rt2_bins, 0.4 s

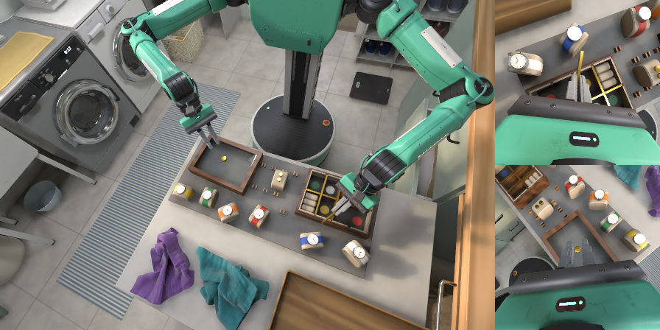R 627 -111 197, 32 51 -80, 85 -53 0, 18. L 679 343 110, 47 -29 -83, -53 -85 0, 3. Camera 945 240 884, -36 -27 -89, -39 91 -12

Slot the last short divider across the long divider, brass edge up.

0 128 128 128 128 128 128 214 114 149 128 128 128 182 255
